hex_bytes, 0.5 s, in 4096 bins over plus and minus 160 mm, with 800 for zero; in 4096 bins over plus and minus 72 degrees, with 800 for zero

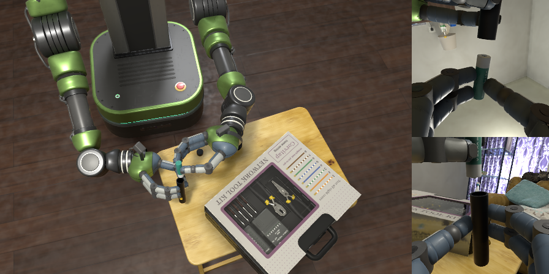R -57 858 305, 80 -19 -57, -60 -25 -76, 12, tips 0 -15 145, 12 14 145, -12 13 146. L -44 781 330, -80 -9 -60, 60 -20 -77, 7, tips 0 12 145, 12 -12 147, -12 -13 146. Camera 1573, 1 89 46, 100 -1 0

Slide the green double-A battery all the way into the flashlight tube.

800800800800800800FFF80080080080080080080080080085B80480B7FC7F77FDFFF800800800800800800800800800
